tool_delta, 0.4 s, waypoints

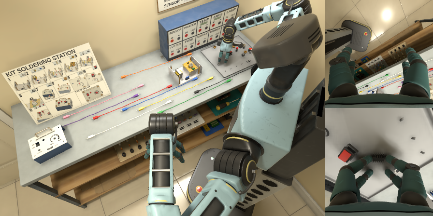R 323 943 963, 0 100 0, -30 0 -95, 27, tips 19 -21 131, 19 22 131, -19 22 131, -19 -22 131. L -31 747 283, -1 100 0, -99 -1 14, 112, tips 19 66 131, 19 -66 131, -19 -66 131, -19 66 131. Base. Camera 963, -4 84 54, 100 5 0

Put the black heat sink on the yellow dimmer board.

R500500499500500500489t500505500i500496500m500492500r500508500 L500500500
